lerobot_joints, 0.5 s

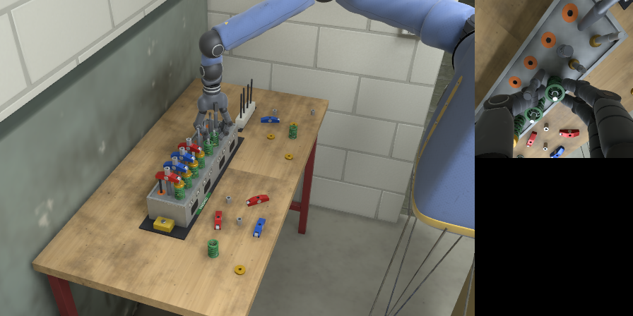R joints 95 31 -116 81 -67 9 -80, 879 -237 143, -1 2 -100, -76 -65 0, 25, tips 0 -25 176, 15 23 178, -15 23 178. Torso joints 881. Base. Camera 251 1156 1162, 29 -75 -60, -93 -36 0
{"j1.pos": 95.0, "j2.pos": 30.9, "j3.pos": -115.8, "j4.pos": 80.6, "j5.pos": -67.4, "j6.pos": 8.6, "j7.pos": -80.0, "grip.pos": 16, "thumb_x.pos": 0.0, "thumb_y.pos": -24.5, "thumb_z.pos": 176.1, "index_x.pos": 15.2, "index_y.pos": 22.5, "index_z.pos": 177.9, "middle_x.pos": -15.2, "middle_y.pos": 22.6, "middle_z.pos": 178.0, "t1.pos": 880.8, "forward.pos": 0.0, "left.pos": 0.0, "turn_left.pos": 0.0}

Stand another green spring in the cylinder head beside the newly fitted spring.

{"j1.pos": 94.9, "j2.pos": 30.9, "j3.pos": -115.8, "j4.pos": 80.7, "j5.pos": -67.4, "j6.pos": 8.6, "j7.pos": -79.9, "grip.pos": 21, "thumb_x.pos": 0.0, "thumb_y.pos": -28.1, "thumb_z.pos": 175.8, "index_x.pos": 15.2, "index_y.pos": 26.2, "index_z.pos": 178.1, "middle_x.pos": -15.2, "middle_y.pos": 26.6, "middle_z.pos": 177.7, "t1.pos": 880.8, "forward.pos": -0.1, "left.pos": -0.1, "turn_left.pos": 0.0}
